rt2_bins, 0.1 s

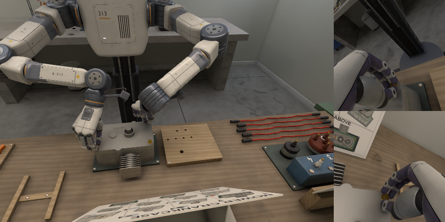R 558 -84 117, 5 -2 -100, 91 -42 5, 7, tips 15 36 124, 24 59 126, 6 58 126, -10 40 66, -21 39 60. L 462 103 118, -4 -2 -100, 96 26 -5, 0, tips 17 -40 123, 24 -56 125, 5 -54 124, -10 -43 56, -23 -42 51. Base. Camera 991 80 604, -76 14 -63, 16 99 3

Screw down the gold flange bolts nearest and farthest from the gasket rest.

0 128 128 129 128 128 128 213 128 126 128 128 130 128 128 130 128 128 128 128 128 128 128 128 128 129 128 128 128 255 128 131 129 128 127 128 127 127 128 128 129 130 128 128 130 128 128 128
